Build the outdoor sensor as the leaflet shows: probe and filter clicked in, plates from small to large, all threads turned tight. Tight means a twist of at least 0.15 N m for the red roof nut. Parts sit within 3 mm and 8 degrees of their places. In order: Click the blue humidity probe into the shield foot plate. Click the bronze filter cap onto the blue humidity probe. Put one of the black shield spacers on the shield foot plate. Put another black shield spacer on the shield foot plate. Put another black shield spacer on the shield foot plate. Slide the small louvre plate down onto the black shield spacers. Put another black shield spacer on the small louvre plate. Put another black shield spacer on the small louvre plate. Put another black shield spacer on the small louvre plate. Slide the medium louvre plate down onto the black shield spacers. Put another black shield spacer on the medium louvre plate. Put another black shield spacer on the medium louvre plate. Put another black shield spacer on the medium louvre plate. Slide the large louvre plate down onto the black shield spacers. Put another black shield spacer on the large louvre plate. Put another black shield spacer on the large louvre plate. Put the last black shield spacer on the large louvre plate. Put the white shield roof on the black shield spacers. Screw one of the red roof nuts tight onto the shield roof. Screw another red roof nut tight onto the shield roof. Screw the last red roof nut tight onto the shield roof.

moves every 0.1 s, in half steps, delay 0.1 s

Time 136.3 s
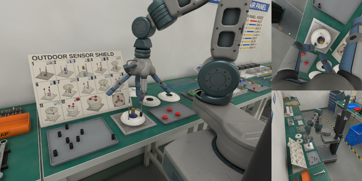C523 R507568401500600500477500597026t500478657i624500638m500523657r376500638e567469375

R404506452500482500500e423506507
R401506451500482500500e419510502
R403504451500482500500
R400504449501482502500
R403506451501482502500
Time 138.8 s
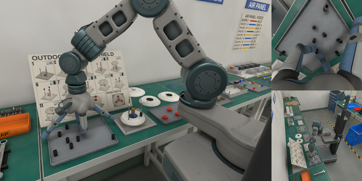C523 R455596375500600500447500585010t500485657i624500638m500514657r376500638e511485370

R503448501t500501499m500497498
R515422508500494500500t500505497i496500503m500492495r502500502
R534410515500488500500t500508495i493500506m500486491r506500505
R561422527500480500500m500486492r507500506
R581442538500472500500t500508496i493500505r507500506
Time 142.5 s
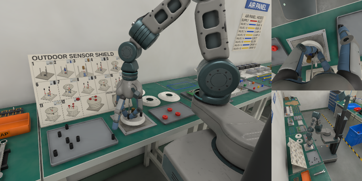C523 R498589395501600500411500546006t500487656i597500656m500512657r402500656e547472380

R500500500
hold
Rt500506497m500490495
Rt500502499m500497498
Rt500499500m500501500
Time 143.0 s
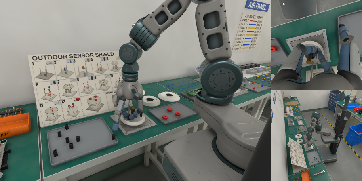C523 R499590395500600500411500546006t500487656i597500656m500512657r402500656e547473381

Rt500497500m500503500
Rt500495500m500505500
Rt500491500i513500493m500509500r487500493
Rt500494501i515500492r481500488
Ri519500488r481500487
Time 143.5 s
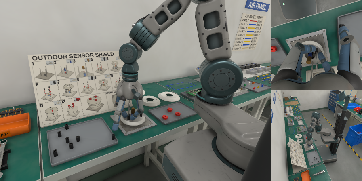C523 R499590395500600500411500546017t500481656i599500655m500517657r400500655e547473381

Ri516500488r485500489
Ri512500491r490500492
R500494500
R500474500i504500496
R500452500r499500499
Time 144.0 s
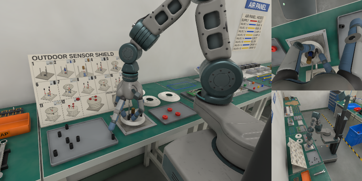C523 R499589395500600500411500546026t500478657i622500640m500523657r377500639e548473381

R500426500
R497412499
R492426494
R479454486
R454484468499498498500
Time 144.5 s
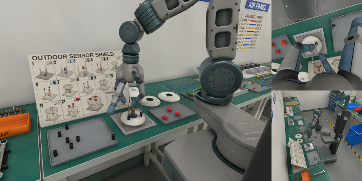C523 R498571394499600500411499546026t500478657i624500639m500523657r376500639e558469377

R433506454499496498500
R418518444500496500500
R415518441
R415518441501498502500
R415518441501496502500
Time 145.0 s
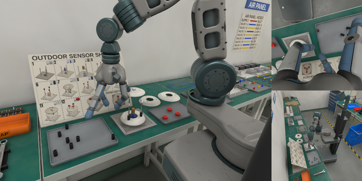C523 R480572382500600500410500544026t500478657i624500639m500523657r376500639e543471374

R415520441500496500500
R420526443498496501500
R433546452
R449562465501498502500
R473564481
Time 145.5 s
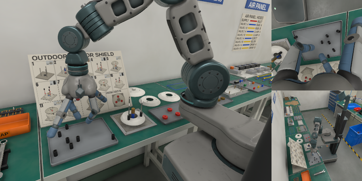C523 R459579367501600500409501541026t500478657i624500639m500523657r376500639e521478368

R492552494
R501530502
hold
hold
R502498499
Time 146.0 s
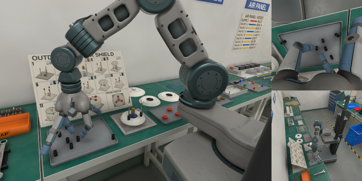C523 R455590365501600500409500541026t500478657i624500639m500523657r376500639e513482366

hold
hold
R500512500t500505500m500496500
R500524500
R500526500t500505500
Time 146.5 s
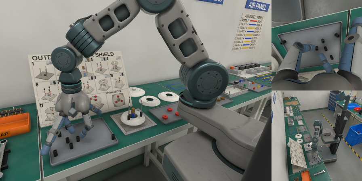C523 R455590365500600500409500541026t500478657i624500639m500523657r376500639e513483366

R500520500t500505500m500496500
R500512500t500505500m500496500
Rt500505500m500496500
Rt500505500m500496500
R503496501t500505500m500496500
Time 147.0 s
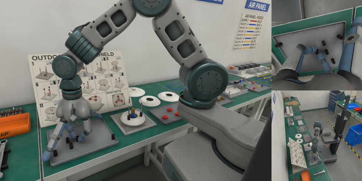C523 R455596365500600500409500541010t500487658i624500639m500516657r376500639e511484366

R503476501t500502498m500497498
R506454505t500505496i498500502m500491495r502500502
R522450525500496500500t500508494i494500505m500485491r506500505
R542456548500492500500t500509495i493500506r507500506
R559458563500490500500i493500506r507500506
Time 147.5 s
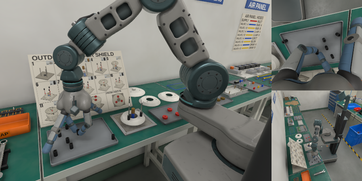C523 R457588367500600500408500540006t500489657i622500640m500515657r378500640e516481367

R568460571500490500500i493500505r507500505
R572460576499490498500i493500505r507500505
R572460578499490498500i493500505r507500505
R572460578500490500500i493500505r507500505
R572460576500488500500i493500505r507500505
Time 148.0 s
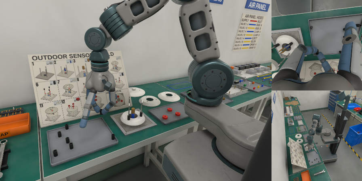C523 R475577386500600500405500531006t500490656i611500648m500514656r389500648e536474376

R572460576499488498500t500508496i495500503r504500503
R569462575501490497500i499500500r501500500
R563468566501492497500i502500499r497500498
R553478555499492498500i499500500
R532502536
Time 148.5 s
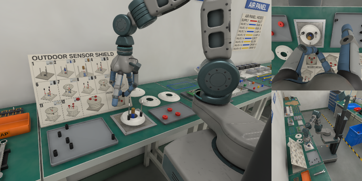C523 R494567405500600500402500521006t500489656i606500652m500514656r394500652e554471380

R514524517i499500501
R503522503i497500502r499500499
R500508500
Ri501500499
hold
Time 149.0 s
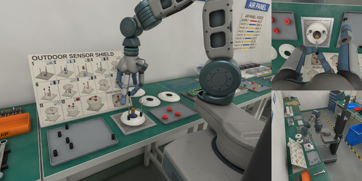C523 R498569410500600500402500519006t500489656i603500654m500514656r391500650e556471382

Ri501500499
R500502500i498500501
R502506499
R502508499i496500502
R500508500
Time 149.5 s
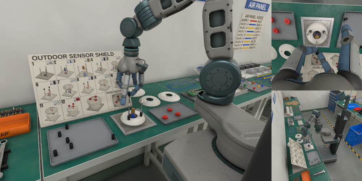C523 R498570410500600500402500519006t500489656i603500653m500514656r391500650e555471382

R500508500
R500508500i497500501m500486493
hold
hold
hold
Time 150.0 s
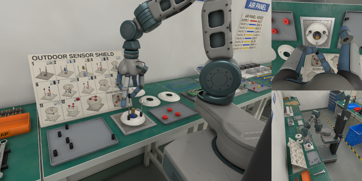C523 R498572410500600500402500519006t500489657i599500655m500514657r391500650e555471383

R500524500
R500548500
R500568500
R500572500e469520522
R500558500
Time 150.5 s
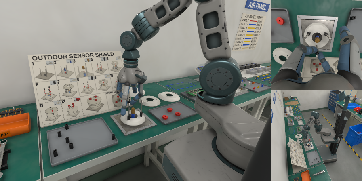C523 R498583410501600500402501519006t500489657i598500655m500514657r391500650e550473385

R501536502
R500518500
hold
hold
hold
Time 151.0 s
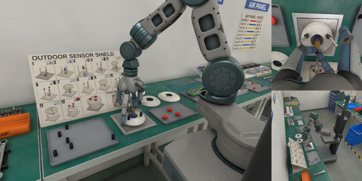C523 R498590410500600500402500519006t500489657i598500655m500514657r391500650e546476388

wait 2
Rt500504498i499500500m500492496
Rt500501500i499500500m500499500
Rt500498500i501500500m500502500
Rt500496500i501500500m500504500
R500500500t500490500i507500497m500508500r497500498
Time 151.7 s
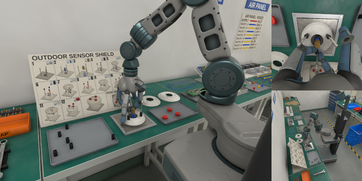C523 R498590410500600500402500519008t500488657i598500655m500515657r391500650e546476388

Rt500490500i515500492m500508500r493500495
Rt500493500i517500490m500504500
Ri514500490r494500495
Ri509500493r494500495
Ri506500495r494500495
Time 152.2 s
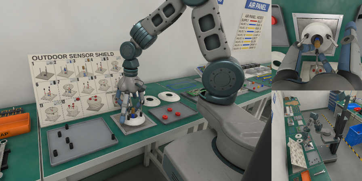C523 R498590410500600500402500519026t500477657i614500646m500523657r385500646e546476388

R500488500i506500495m500500501r494500495
R500464500i505500495r495500495
R500436500i504500496
R500412500
R506408505
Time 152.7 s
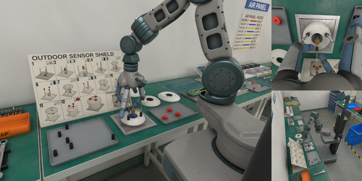C523 R498583410500600500402500519026t500477657i623500639m500523658r377500639e550473386

R515428516500498500500
R530460535
R547492559499496498500
R560512573500494500500
R567522580
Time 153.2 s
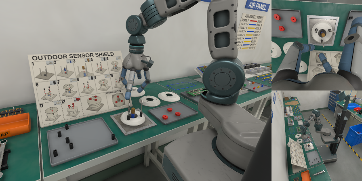C523 R504568417500600500402500517026t500477657i624500639m500523658r376500638e560471384

R570522583500496500500
R570522583502494499500
R569524581502494499500
R567526580
R560538571500496500500
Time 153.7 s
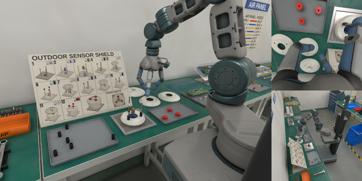C523 R523574439500600500401500512026t500477657i624500639m500523658r376500638e566473393

R547558559
R533568538502498499500
R516564518
R506546505
R500522500
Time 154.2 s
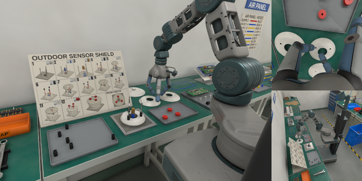C523 R534588452500600500400500510026t500477657i624500639m500523658r376500638e566479405

hold
hold
hold
hold
R500508500t500495501m500505500
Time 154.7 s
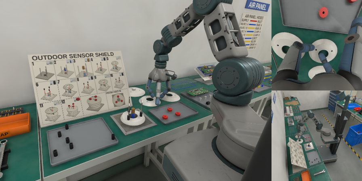C523 R534591452500600500400500510026t500477657i624500639m500523658r376500638e565480406

R500516500t500490501m500510500
R500524500t500491500
R500526500
R500526500
R500520500
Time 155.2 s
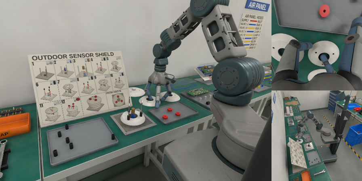C523 R534596452500600500401500510045t500468657i624500639m500532658r376500638e563481408

hold
R502506499m500501500
hold
Rm500501500
Rt500504501m500496501
hold
Rm500496500
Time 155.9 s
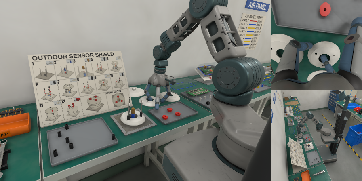C523 R534597452500600500401500510044t500469658i624500639m500532658r376500638e563482409

Rt500506500m500494500
Rt500506499m500493499
Rt500506500
Rt500506500m500494500
Rt500505500
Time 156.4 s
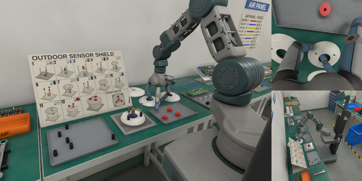C523 R534597452500600500401500510031t500475658i624500639m500526657r376500638e563482409

Rt500503498m500495498
Rt500509495i498500502m500485493r502500502
Rt500515492i494500505m500476487r506500505
Rt500517492i493500506m500474486r507500506
Rt500515493i493500506m500475487r507500506
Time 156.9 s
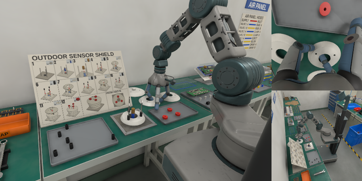C523 R534598452500600500401500510025t500479656i620500641m500523657r379500641e563482409

Ri493500505r507500505
Rt500510495i493500505r507500505
Ri493500505r507500505
Ri493500505r507500505
R500498500i493500505m500482490r507500505
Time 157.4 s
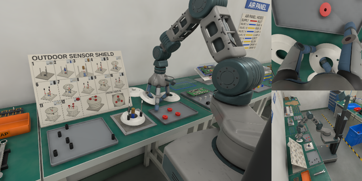C523 R534598452500600500401500510013t500484654i610500649m500517654r389500649e563483409

R500480500t500509496i495500503m500484491r505500503
R499456498t500508497i499500500r501500501
R497428490499502498500t500507497i502500499m500485492r499500499
R492412481497504497500i499500500r500500499
R483418459496508493500i497500502r498500499
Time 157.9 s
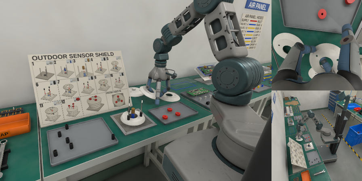C523 R534587451501600500401501511014t500484654i607500652m500517655r394500652e565479405

R475432439495514489500i499500501m500485492r499500499
R467452420493518485500i498500501r503500501
R464470411490520482500t500506497i500500499r502500501
R461480407490520482500i502500499m500486492r503500502
R460482406492520481500i499500500r505500502e473496475
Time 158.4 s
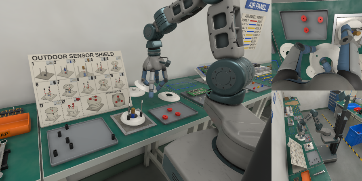C523 R527573432512599494404513525014t500484654i604500653m500517655r395500652e563473392

R462482405494518481500i497500502r503500502
R465482406494518481500i499500500r502500501
R463482407494520481500i498500501r503500501
R464486411494520481500r501500500
R469502426495516485500i497500501r501500500
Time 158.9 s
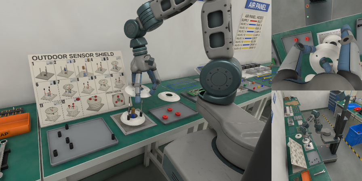C523 R517568407527595486414530541014t500484654i603500654m500517655r400500655e555471385

R476518444496512489500r502500501
R488534468496506493500
R496540489i497500501
R500528500
hold
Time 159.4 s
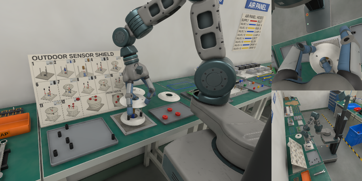C523 R513574397533593481419538546014t500484654i599500655m500517655r402500656e546473384

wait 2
R500500500t500503499m500493497
Rt500499500m500499500
Rt500498500m500502500
Rt500496500m500504500
Rt500491501i508500496m500508500r492500496
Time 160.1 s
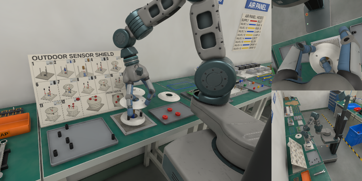C523 R513575397532593481419537546017t500483655i598500655m500519656r402500656e545473384

Rt500489502i514500492m500511501r485500491
Ri515500491r480500487
Ri517500489m500507501r483500488
R495494504t500498501i514500490m500505501r488500491
R484482509i510500492m500504501r492500494
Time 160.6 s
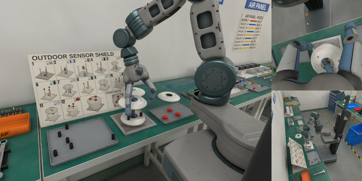C523 R513575397532593481419537546039t500471656i613500647m500530657r384500645e545473384

R476468512t500499501i505500495m500500501
R475458514m500498500
R479462513503500503500r499500499
R486480509507500510500i501500499
R491496505510500518500m500499500
